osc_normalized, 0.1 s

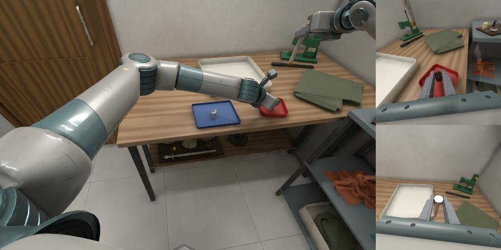R 913 -103 296, 79 31 -52, 37 -93 0, 28. L 817 -91 56, 69 -48 -54, -57 -82 0, 23. Base. Head 22 47. Camera 131 30 540, 63 26 -73, 38 -93 0

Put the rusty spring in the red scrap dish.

[-0.002, -0.001, 0.002, 0.000, 0.000, 0.000, 0.72, 0.001, 0.002, -0.029, 0.000, 0.000, 0.000, 1.00, 0.000, 0.000, 0.000, 0.000, 0.000]
